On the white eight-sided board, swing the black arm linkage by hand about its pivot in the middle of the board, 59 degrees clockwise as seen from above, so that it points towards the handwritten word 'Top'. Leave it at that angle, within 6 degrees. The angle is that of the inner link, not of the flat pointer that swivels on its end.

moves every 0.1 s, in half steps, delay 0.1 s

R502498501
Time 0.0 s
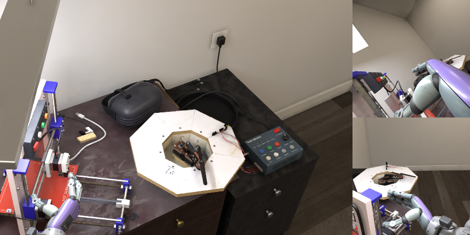C544 R441788473449505586583475550093t515490622i521603619m504605623r487605619l472601598e469797410

R505494503505498499500t500504500i500497501m500496500r500496500l500498501
R509486508514496499500t500507500i500494502m500493500r500493500l500495503
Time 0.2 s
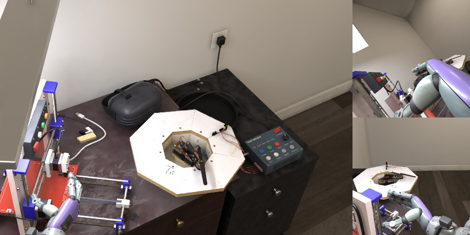C544 R441788474449504586583475550093t515490622i521603619m504605623r487605619l472601598e469797410

R514476511524494498500t500510500i500491503m500490500r500490500l500493504
R518470516533494496500t500510500i500490503m500490500r500490500l500494503
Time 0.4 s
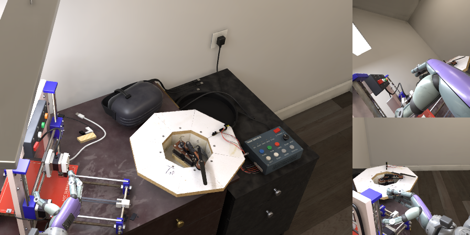C544 R442786474447499585582471550089t515495622i521599620m504600623r488600620l472598600e470799411

R522468518538492495500t500509501i500496501m500497500r500495500
R525466517538490495500t500501500r500501500l501500500
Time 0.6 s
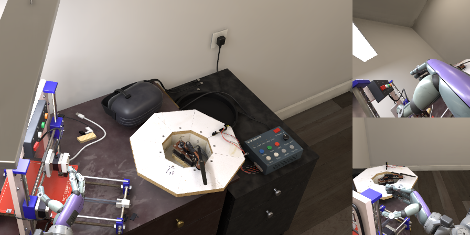C544 R444783476445489583580463548077t515502622i521593622m504594623r488594620l472594602e473801413

R528464515539492493500t500501500i500499500m500498500r500499500l500498501
R530466516539492493500t500508500i500494501m500496500l500498501
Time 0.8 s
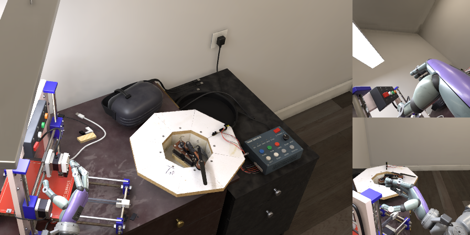C544 R446778478442479579577455545076t515503623i521593622m504595623r487594620l472594602e477804417

R530466516538492491500t501521499i499487502m500493500
R533466515538492491500t500499500i499500500m500499500
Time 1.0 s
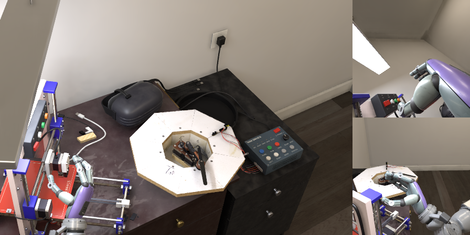C544 R449775479439470574574447540068t515508623i521589623m504591623r488592620l472592603e481806422

R536468515539494489500i500504499
R537470516538494488500
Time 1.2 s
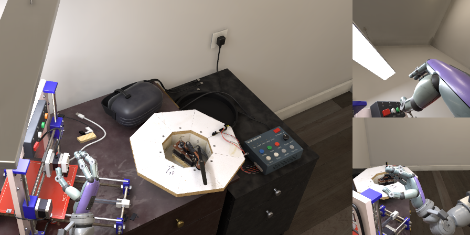C544 R452771481436463567571438534061t515512623i520587623m504590623r488592620l472592603e486807427

R539470517536494487500t500495499
R540472515535496484500i500501500
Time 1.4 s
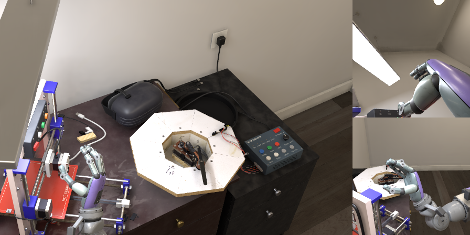C544 R456768482432458561567431527071t515505623i521590622m504591623r488592620l472592603e492809432

R542476516536496482500
R544480517535496481500
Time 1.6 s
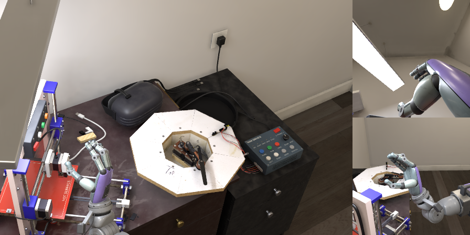C544 R459765483429455554562424518072t515504622i521591622m504591623r488592620l472592603e497809438

R544482520533496480500
R544486517531498479500
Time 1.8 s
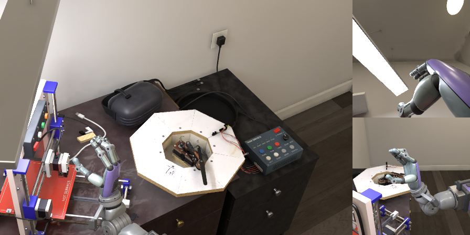C544 R464763485425454547556417509072t515504622i521591622m504591623r488592620l472592603e504809444

R542490519531498476500
R544494520530498474500
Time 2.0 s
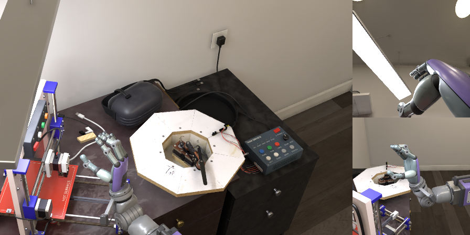C544 R468762486421456541548413499072t515504622i521591622m504591623r488592620l472592603e511808449

R544498520526498472500
R543504521525498471500
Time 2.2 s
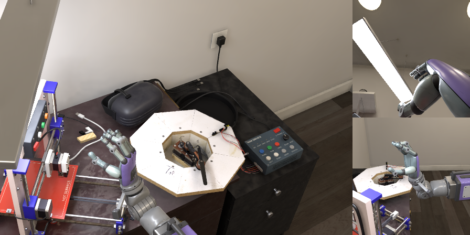C544 R472762488416460536539409490072t515504622i521591622m504591623r488592620l472592603e518807455

R541508520523498470500
R542512523521498469500
